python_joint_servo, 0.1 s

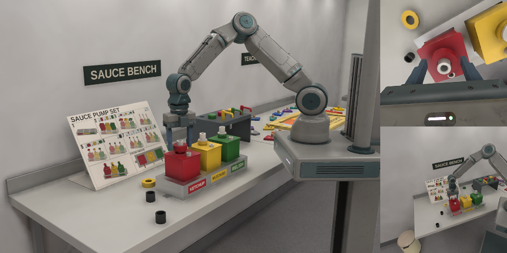R joints 20 42 45 102 -37 53 -76, 564 109 171, 0 0 -100, -89 -46 0, 66. Torso joints 568. Base. Camera 508 1374 564, 1 -97 -25, -100 -1 -1
arm.servo_j([0.353, 0.731, 0.791, 1.772, -0.643, 0.917, -1.334])
arm.gripper.move(0.066)
torso.move(0.568)
base.move(0.000, 0.000, 0.000)

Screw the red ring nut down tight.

arm.servo_j([0.416, 0.779, 0.896, 1.773, -0.735, 0.961, -1.763])
